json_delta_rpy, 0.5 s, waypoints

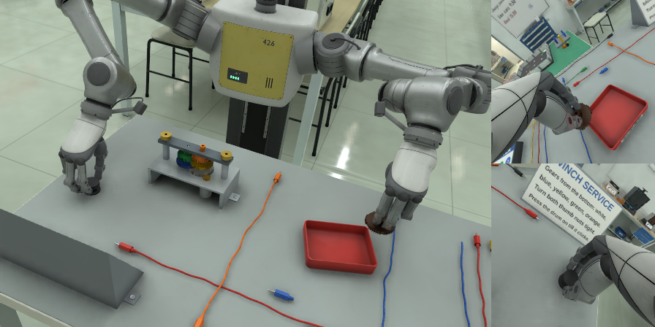R 699 -212 27, 0 0 -100, 99 -11 0, 32, tips 14 24 134, 26 71 136, 7 73 136, -11 43 71. L 673 403 128, 0 0 -100, -100 10 0, 9, tips 16 -36 134, 26 -63 136, 7 -61 136, -11 -46 63. Camera 1286 244 648, -78 -15 -61, -27 96 11

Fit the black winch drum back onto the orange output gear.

{"right": {"position": {"x": 0.1, "y": 0.6, "z": 9.9}, "rotation": {"roll": 0.2, "pitch": 0.0, "yaw": 0.2}, "grip": 0.14, "thumb": {"thumb_x": 1.1, "thumb_y": 10.9, "thumb_z": -2.0}, "index": {"index_x": -0.7, "index_y": -3.7, "index_z": -1.6}, "middle": {"middle_x": 0.0, "middle_y": -5.6, "middle_z": -2.3}, "ring": {"ring_x": 0.0, "ring_y": 0.0, "ring_z": -4.8}}, "left": {"position": {"x": -0.1, "y": 0.0, "z": 0.1}, "grip": 0.00, "thumb": {"thumb_x": 0.0, "thumb_y": -6.4, "thumb_z": -1.8}, "index": {"index_x": -1.0, "index_y": 4.6, "index_z": -1.4}, "middle": {"middle_x": -0.1, "middle_y": 2.1, "middle_z": -0.9}, "ring": {"ring_x": 0.0, "ring_y": 0.0, "ring_z": -0.1}}}
